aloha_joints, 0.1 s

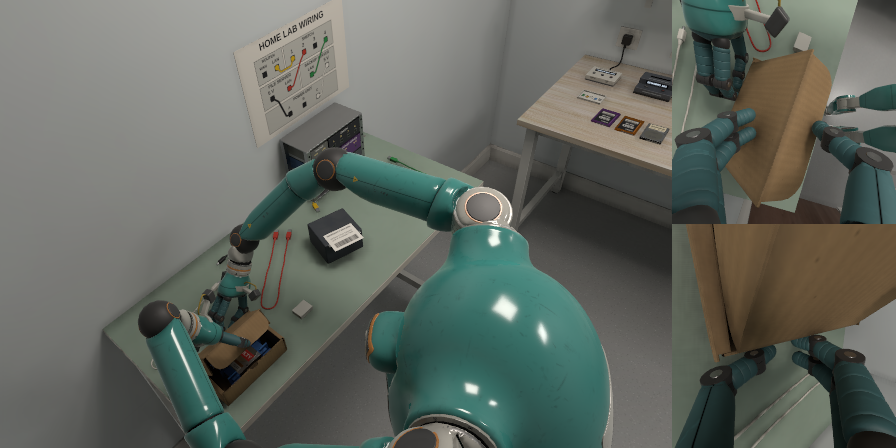R joints 103 37 -130 62 4 36 95, 602 -82 35, 12 59 -80, 28 75 60, 16, tips 0 -17 145, 12 16 146, -12 16 147. L joints 70 21 -28 71 74 -100 44, 522 -1 139, -15 -46 -88, -99 10 11, 62, tips 0 40 145, 12 -39 146, -12 -39 146. Torso joints 473. Base. Camera 12 481 1077, 30 -65 -70, -94 -32 -9
[1.230, 0.374, -0.487, 1.244, 1.287, -1.747, 0.770, 0.49, 0.000, 0.040, 0.145, 0.012, -0.039, 0.146, -0.012, -0.039, 0.146, 1.795, 0.650, -2.266, 1.087, 0.075, 0.627, 1.650, 0.13, 0.000, -0.017, 0.145, 0.012, 0.016, 0.146, -0.012, 0.016, 0.147, 0.473, 0.000, 0.000, 0.000]

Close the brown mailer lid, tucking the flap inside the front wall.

[1.192, 0.388, -0.485, 1.322, 1.255, -1.712, 0.812, 0.49, 0.000, 0.039, 0.146, 0.012, -0.040, 0.146, -0.012, -0.039, 0.146, 1.796, 0.651, -2.266, 1.089, 0.076, 0.627, 1.649, 0.13, 0.000, -0.018, 0.145, 0.012, 0.016, 0.146, -0.012, 0.017, 0.147, 0.473, 0.000, 0.000, 0.000]
